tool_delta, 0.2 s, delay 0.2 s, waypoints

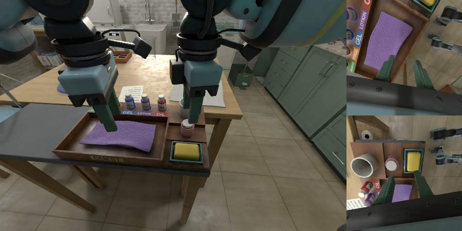R 39 193 231, -1 100 -1, 16 -1 -99, 42. L -131 193 208, 0 100 -1, 15 -1 -99, 42. Base. Head -9 42. Camera 339, 0 67 74, 100 0 0

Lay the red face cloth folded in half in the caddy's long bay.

R500499500500500500500 L501499500500500500500 B500467519
